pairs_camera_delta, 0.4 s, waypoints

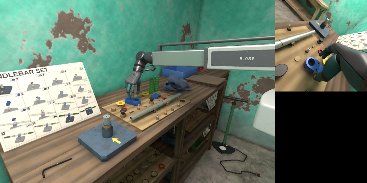R -20 17 966, -2 94 35, -53 29 -80, 56, tips 15 12 122, 24 83 123, 6 83 123, -8 31 78, -18 32 71. Base. Camera 433, 2 -93 -36

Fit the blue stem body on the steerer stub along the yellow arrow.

position x=-1 y=+39 z=+14 rotation rx=+0.3 ry=+0.1 rz=-0.2 grip=-1 thumb thumb_x=+0 thumb_y=+0 thumb_z=+0 index index_x=+0 index_y=+1 index_z=+0 middle middle_x=+0 middle_y=+0 middle_z=+0 ring ring_x=+0 ring_y=+0 ring_z=-1 little little_x=+1 little_y=+0 little_z=+0
